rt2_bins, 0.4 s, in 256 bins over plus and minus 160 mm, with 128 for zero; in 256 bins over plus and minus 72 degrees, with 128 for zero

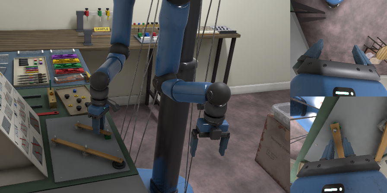R 319 87 841, 0 0 -100, 77 64 0, 31. L 80 498 938, 0 0 -100, -94 34 0, 94. Base. Camera 754 1192 1604, -45 -77 -45, -88 47 7

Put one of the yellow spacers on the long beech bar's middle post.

0 123 113 147 128 128 134 170 128 128 128 128 128 128 0 128 128 128
